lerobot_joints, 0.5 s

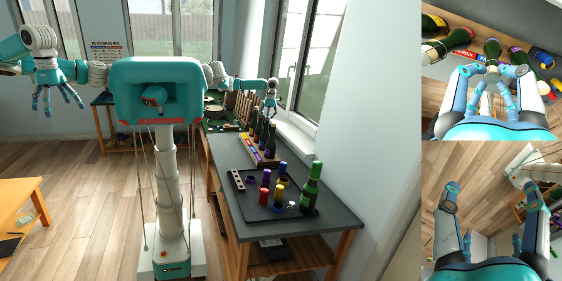R joints 82 81 -51 116 -68 105 148, 366 -317 548, 0 0 -100, 0 100 0, 126, tips 0 -73 123, 72 0 123, 0 72 123, -72 0 123. L joints -64 26 70 100 -111 97 0, -166 662 284, -1 -1 -100, 44 90 -1, 30, tips 0 23 123, 21 0 122, 0 -21 123, -21 0 122. Torso joints 583. Base. Camera 1176 82 793, -89 14 -44, 14 99 2
{"right_j1.pos": 82.5, "right_j2.pos": 81.1, "right_j3.pos": -51.5, "right_j4.pos": 116.2, "right_j5.pos": -67.8, "right_j6.pos": 105.4, "right_j7.pos": 148.3, "right_grip.pos": 100, "right_thumb_x.pos": 0.0, "right_thumb_y.pos": -72.6, "right_thumb_z.pos": 123.2, "right_index_x.pos": 72.4, "right_index_y.pos": 0.0, "right_index_z.pos": 123.3, "right_middle_x.pos": 0.0, "right_middle_y.pos": 72.4, "right_middle_z.pos": 123.3, "right_ring_x.pos": -72.4, "right_ring_y.pos": 0.0, "right_ring_z.pos": 123.3, "left_j1.pos": -63.5, "left_j2.pos": 26.1, "left_j3.pos": 69.9, "left_j4.pos": 100.2, "left_j5.pos": -111.5, "left_j6.pos": 97.0, "left_j7.pos": 0.0, "left_grip.pos": 24, "left_thumb_x.pos": 0.0, "left_thumb_y.pos": 22.6, "left_thumb_z.pos": 123.0, "left_index_x.pos": 20.6, "left_index_y.pos": 0.0, "left_index_z.pos": 122.4, "left_middle_x.pos": 0.0, "left_middle_y.pos": -21.3, "left_middle_z.pos": 122.6, "left_ring_x.pos": -21.1, "left_ring_y.pos": 0.0, "left_ring_z.pos": 122.5, "t1.pos": 583.3, "forward.pos": 0.0, "left.pos": 0.0, "turn_left.pos": 0.0}

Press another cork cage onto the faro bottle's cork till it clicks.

{"right_j1.pos": 82.5, "right_j2.pos": 81.1, "right_j3.pos": -51.5, "right_j4.pos": 116.2, "right_j5.pos": -67.8, "right_j6.pos": 105.4, "right_j7.pos": 148.3, "right_grip.pos": 100, "right_thumb_x.pos": 0.0, "right_thumb_y.pos": -72.5, "right_thumb_z.pos": 123.2, "right_index_x.pos": 72.3, "right_index_y.pos": 0.0, "right_index_z.pos": 123.3, "right_middle_x.pos": 0.0, "right_middle_y.pos": 72.3, "right_middle_z.pos": 123.3, "right_ring_x.pos": -72.3, "right_ring_y.pos": 0.0, "right_ring_z.pos": 123.3, "left_j1.pos": -64.5, "left_j2.pos": 26.7, "left_j3.pos": 71.1, "left_j4.pos": 101.0, "left_j5.pos": -110.1, "left_j6.pos": 98.0, "left_j7.pos": 0.6, "left_grip.pos": 15, "left_thumb_x.pos": 0.0, "left_thumb_y.pos": 16.6, "left_thumb_z.pos": 122.8, "left_index_x.pos": 12.9, "left_index_y.pos": 0.0, "left_index_z.pos": 123.0, "left_middle_x.pos": 0.0, "left_middle_y.pos": -15.7, "left_middle_z.pos": 123.4, "left_ring_x.pos": -13.0, "left_ring_y.pos": 0.0, "left_ring_z.pos": 123.1, "t1.pos": 583.3, "forward.pos": -0.1, "left.pos": 0.0, "turn_left.pos": 0.0}
